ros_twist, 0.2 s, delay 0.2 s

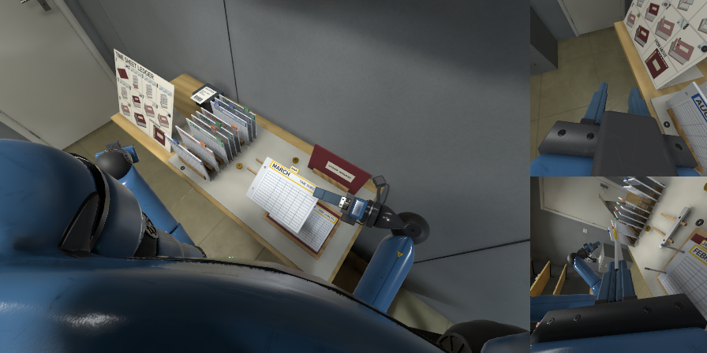R 373 -56 229, 25 95 -21, 44 -31 -84, 4. L 349 601 204, 47 67 -58, 70 -68 -21, 36. Base. Head 17 60. Camera 94 20 742, 48 14 -86, 29 -96 0

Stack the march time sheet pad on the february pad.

right_twist: {linear: {x: 0.018, y: -0.159, z: -0.077}, angular: {x: 0.27, y: 0.84, z: -0.06}}
right_gripper: {position: 0.000}
left_twist: {linear: {x: 0.000, y: 0.000, z: 0.000}, angular: {x: 0.00, y: 0.00, z: 0.00}}
left_gripper: {position: 0.036}
cmd_vel: {linear: {x: 0.000, y: 0.000}, angular: {z: 0.00}}
head: {pan: 0.00, tilt: 0.00}
